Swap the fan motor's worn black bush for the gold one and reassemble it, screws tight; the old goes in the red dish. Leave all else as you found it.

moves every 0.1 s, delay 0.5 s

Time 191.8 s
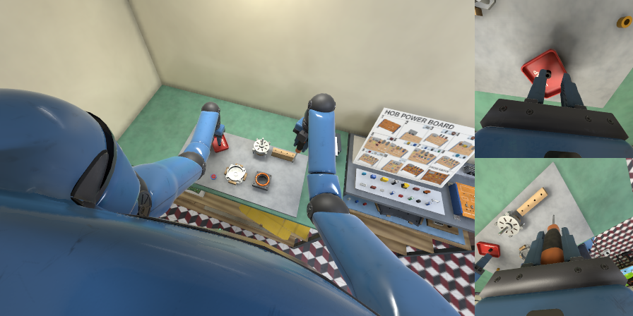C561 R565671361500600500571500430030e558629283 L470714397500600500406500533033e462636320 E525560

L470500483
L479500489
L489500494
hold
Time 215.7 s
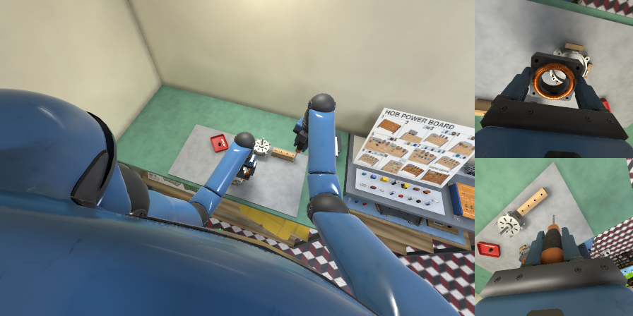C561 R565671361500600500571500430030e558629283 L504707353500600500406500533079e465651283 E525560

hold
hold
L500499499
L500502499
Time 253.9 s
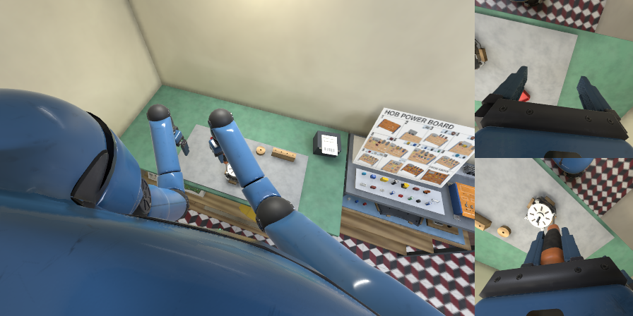C561 R487676351500600500411500454030e523625280 L430690369500600500406500533094e450649294 E525560

R500503500501557500500
R500503500500558500500
R500503501500558500500
R501503500500558500500
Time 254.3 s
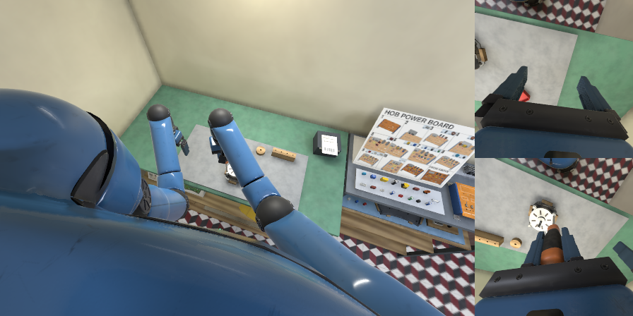C561 R487676351500600500401500486030e523625281 L430690369500600500406500533094e450649294 E525560

R501503500501558500500
R501503500501558500500
R501503500501558500500
R501503500500558500500
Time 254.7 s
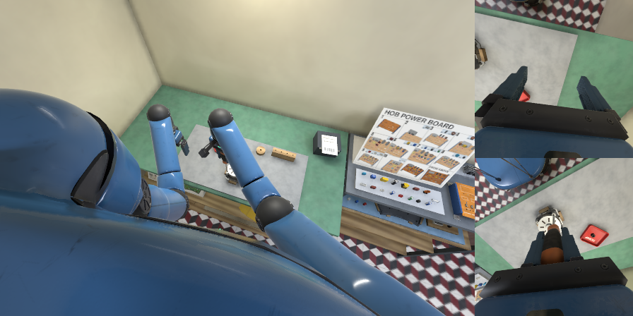C561 R487676351500600500424500564030e523625280 L430690369500600500406500533094e450649294 E525560

R500503500500558500500
R500502500500554500500
R500498500500534500500
R500494499500509500500
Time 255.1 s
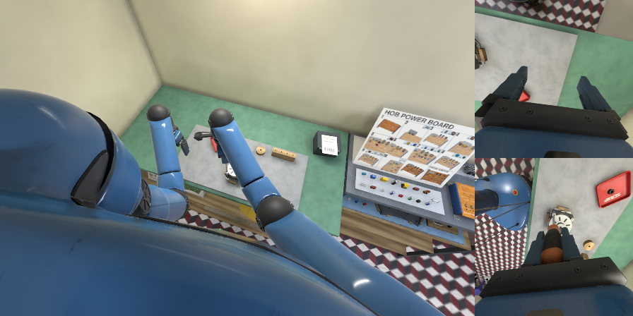C561 R487676351500600500500500600030e523625281 L430690369500600500406500533094e450649294 E525560

R500494499500478500500
R500497499500454500500
R500499500500445500500
R500499500500444500500
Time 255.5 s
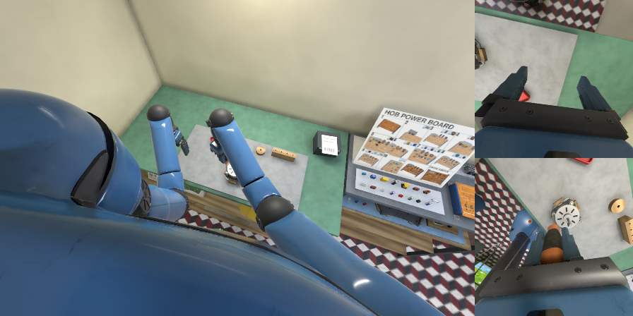C561 R487676351500600500572500570030e524625280 L430690369500600500406500533094e450649294 E525560

R500499500500444500500
R499500499499443500500
R499500499499443500500
R500499499500443500500
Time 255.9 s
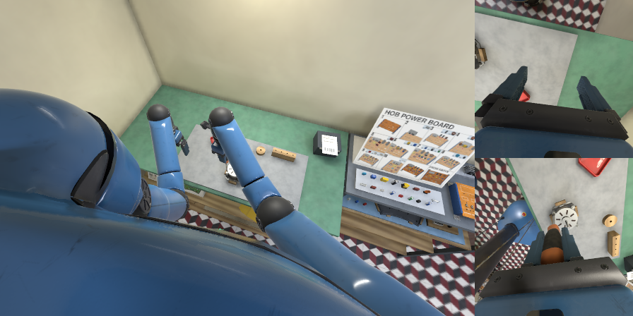C561 R487674351500600500537500593030e524625280 L430690369500600500406500533094e450649294 E525560

R501499499500443500500
R500500499500443500500
R500500500500444500500
R500499500499444500500
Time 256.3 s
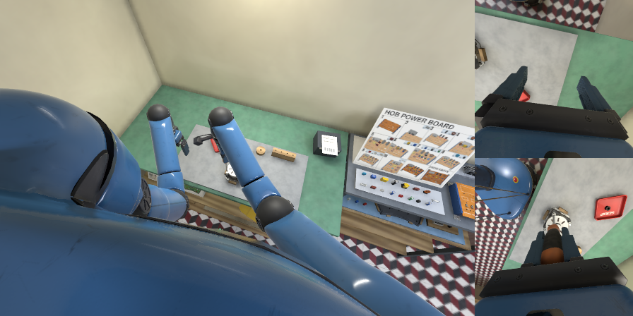C561 R487674350500600500453500588030e523625280 L430690369500600500406500533094e450649294 E525560

R501499500499443500500
R501499500500443500500
R500500499500443500500
R500500499500443500500
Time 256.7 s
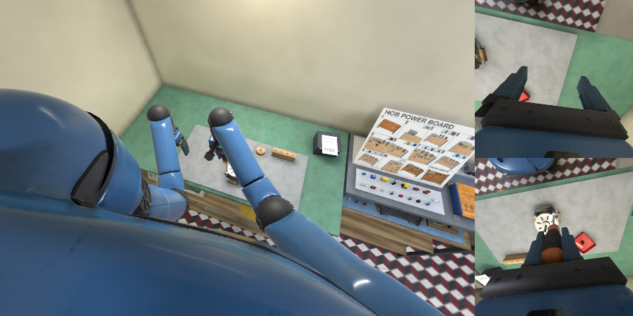C561 R487674350500600500402500521030e523625280 L430690369500600500406500533094e450649294 E525560

R501499500500443500500
R501499500500443500500
R500500500500443500500
R500500500500443500500
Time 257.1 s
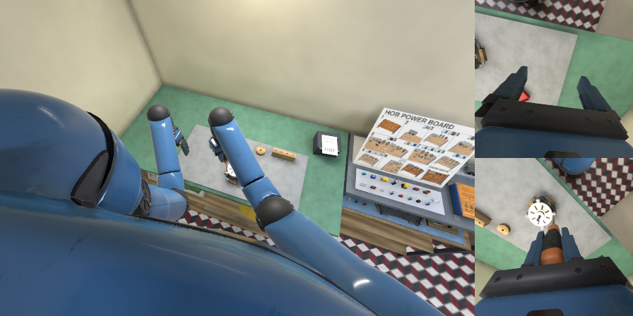C561 R487674350500600500421500438030e524625280 L430690369500600500406500533094e450649294 E525560

R500499500500444500500
R500500500500447500500
R500504500500467500500
R500508500500489500500
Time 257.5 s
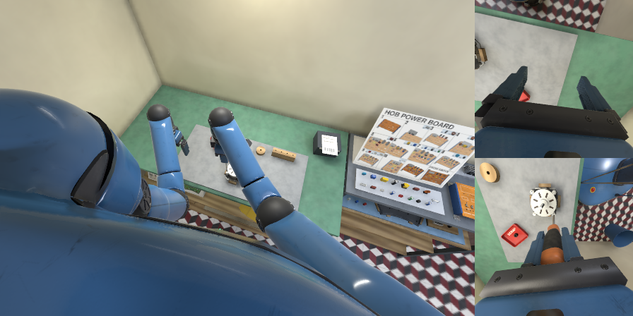C561 R487674350500600500497500400030e524625280 L430690369500600500406500533094e450649294 E525560

R501506499
R500503499500500500500
hold
R500503500
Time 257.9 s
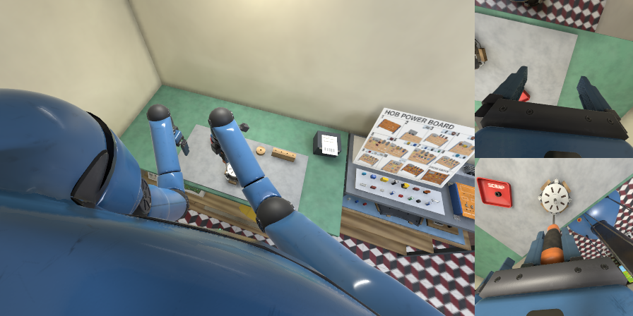C561 R487675351500600500569500428030e524626280 L430690369500600500406500533094e450649294 E525560

R501503500499504500500
R500503500500525500500
R500503499500546500500
R500503499500556500500
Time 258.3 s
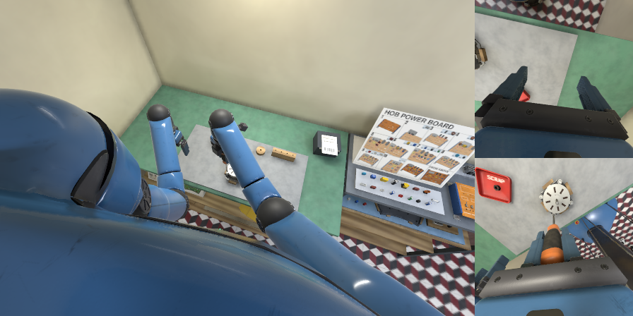C561 R487676351500600501572500431030e524626280 L430690369500600500406500533094e450649294 E525560

R500503499500558500500
R500503499500558500500
R500503500500558500500
R500503500500558500500
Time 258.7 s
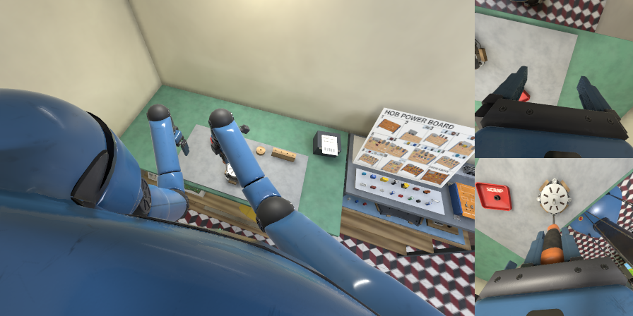C561 R487676351500600500553500415030e524625280 L430690369500600500406500533094e450649294 E525560

R500503500500555500500
R500503499500541500500
R500503499500528500500
R500503500500522500500
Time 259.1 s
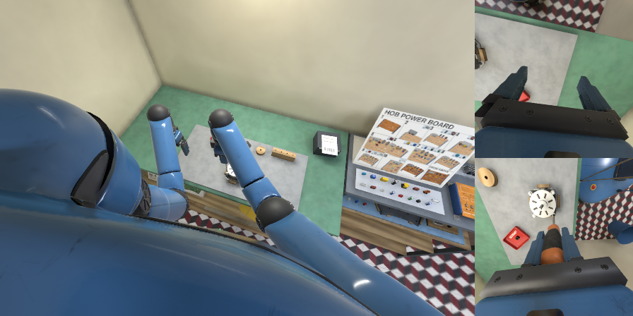C561 R487676351500600500469500405030e523625280 L430690369500600500406500533094e450649294 E525560

R500503500500520500500
R500503500500519500500
R500503500501522500500
R500503500501536500500
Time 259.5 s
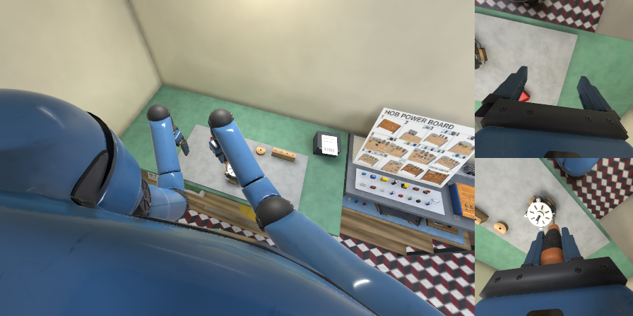C561 R487676351500600500415500447030e523625280 L430690369500600500406500533094e450649294 E525560

R500503500501550500500
R500503500500556500500
R500503500500558500500
R500503500501558500500
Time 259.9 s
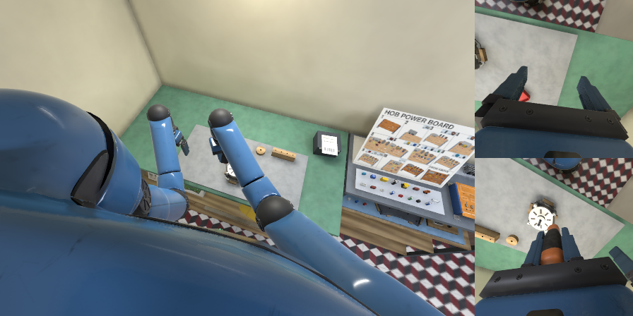C561 R487676351500600500403500474030e523625281 L430690369500600500406500533094e450649294 E525560

R501503500501555500500
R501503500500542500500
R501503500500528500500
R500503500500521500500
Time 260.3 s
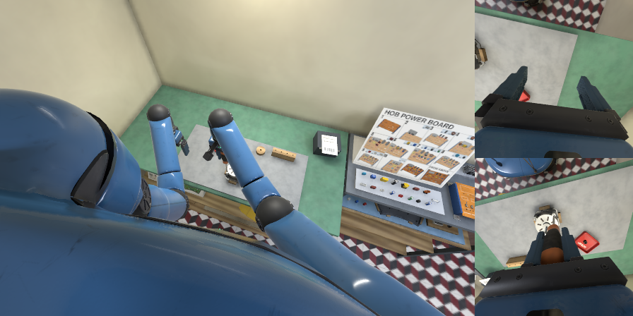C561 R487676351500600500411500546030e523625280 L430690369500600500406500533094e450649294 E525560

R500503500500520500500
R500503500500520500500
R500503500501522500500
R500503500501536500500
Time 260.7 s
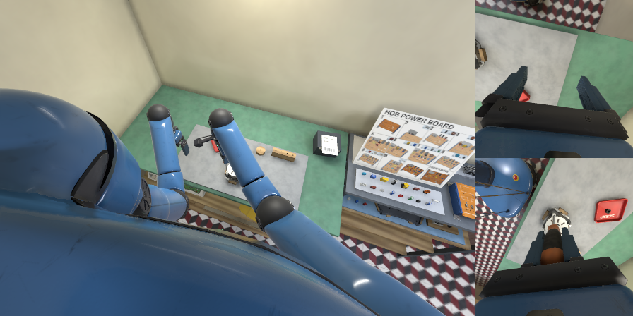C561 R487676351500600500463500593030e523625281 L430690369500600500406500533094e450649294 E525560

R501503500500550500500
R501503500500556500500
R501503500500554500500
R500501500500534500500
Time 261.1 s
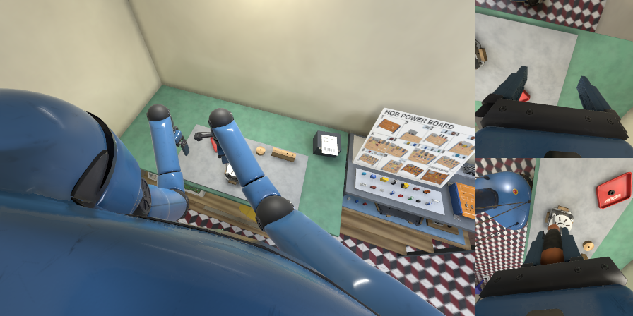C561 R487676351500600500492500600030e523625281 L430690369500600500406500533094e450649294 E525560

R500500499
R500498499
R500496499500501500500
R500495500
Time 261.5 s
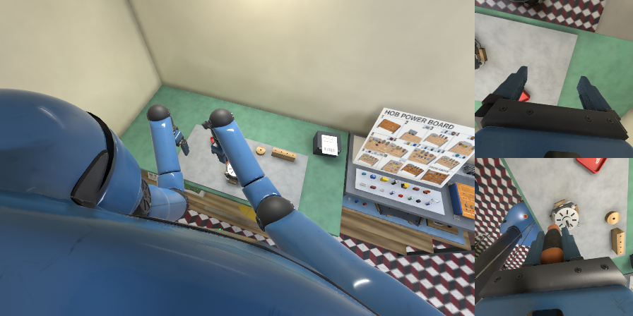C561 R487676351500600500560500580030e524625281 L430690369500600500406500533094e450649294 E525560

R500496500500496500500
R500497499500476500500
R500499499500454500500
R500500500500445500500
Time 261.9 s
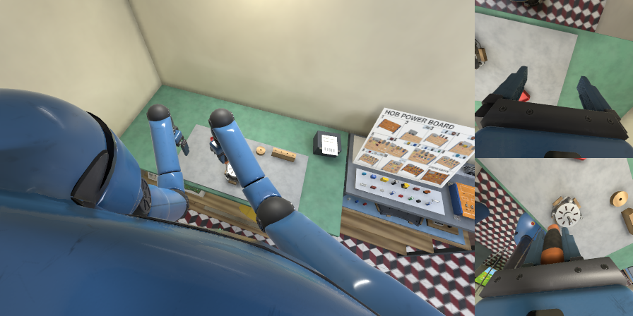C561 R487676351500600500575500566030e524626280 L430690369500600500406500533094e450649294 E525560

R500500500500444500500
R500499500500444500500
R500499499500443500500
R500499499499443500500
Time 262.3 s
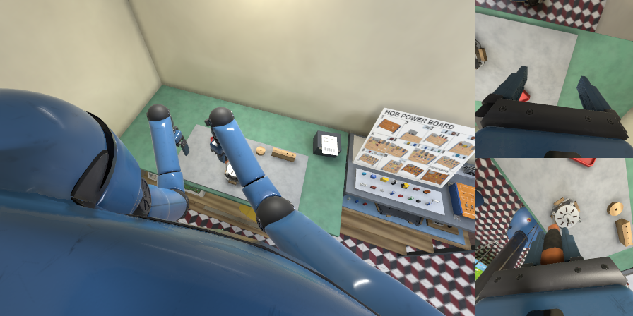C561 R487674351500600500556500583030e524625280 L430690369500600500406500533094e450649294 E525560

R500500499499443500500
R500500500500443500500
R500500500500444500500
R500499499500443500500
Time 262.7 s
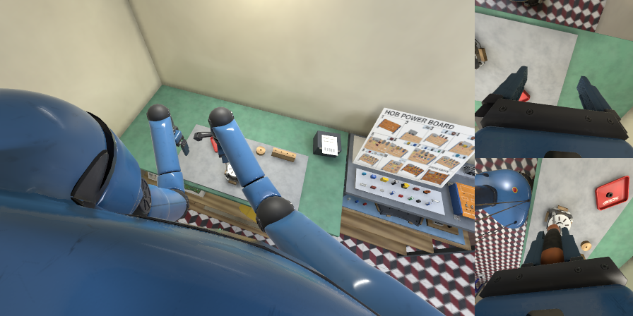C561 R487674351500600500473500596030e524625280 L430690369500600500406500533094e450649294 E525560

R500499499500443500500
R500500499500443500500
R500499500499446500500
R501499500499459500500
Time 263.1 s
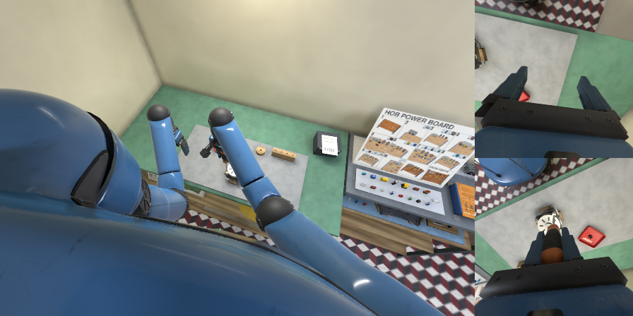C561 R487675350500600500409500541030e524625280 L430690369500600500406500533094e450649294 E525560

R501499500500473500500
R500500500501480500500
R500500500500482500500
R500500499500481500500
